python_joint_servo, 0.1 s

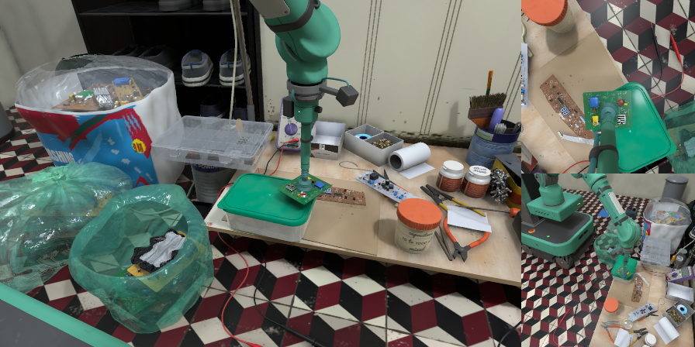R joints 18 61 15 58 -15 54 -105, 706 -214 191, 0 -1 -100, -96 29 -1, 0. Torso joints 73. Camera 142 -387 621, 75 37 -55, 41 -91 -5
arm.servo_j([0.318, 1.057, 0.264, 1.012, -0.255, 0.938, -1.839])
arm.gripper.move(0.000)
torso.move(0.073)

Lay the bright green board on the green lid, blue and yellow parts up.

arm.servo_j([0.258, 0.989, 0.315, 1.092, -0.228, 0.868, -1.766])
